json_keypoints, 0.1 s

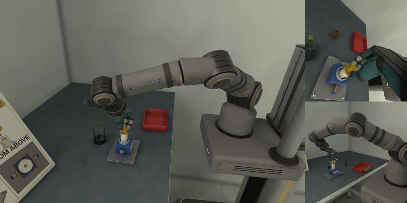R 491 125 958, 1 0 -100, -41 -91 -1, 13, tips 10 26 105, 18 53 105, 3 51 104. Base. Camera 362 700 1371, 5 -89 -46, -100 -8 5
{"arm": {"points": [489.5, 124.7, 1078.3, 498.1, 140.4, 958.5, 484.4, 109.8, 958.2], "thumb": [10.3, 26.0, 104.6], "index": [17.8, 52.8, 105.1], "middle": [2.8, 51.4, 104.0]}, "base": [0.0, 0.0, 0.000]}

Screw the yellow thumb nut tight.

{"arm": {"points": [490.6, 124.9, 1078.2, 500.1, 140.5, 958.2, 481.0, 109.6, 958.2], "thumb": [10.8, 24.1, 104.6], "index": [17.8, 54.7, 105.1], "middle": [2.9, 52.5, 104.1]}}
